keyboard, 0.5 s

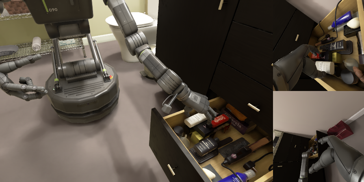R -282 250 389, 93 1 37, 33 43 -84, 96, tips 15 -12 123, 23 106 124, 6 106 125, -10 40 66, -21 39 60. L 256 525 461, 28 94 20, -86 15 48, 72, tips 15 -4 124, 24 -91 126, 6 -91 125, -10 -40 66, -21 -39 59. Camera 920, -1 63 77, 100 1 0

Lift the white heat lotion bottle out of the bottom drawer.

L> a5 f7 s6 i12 e16 x1
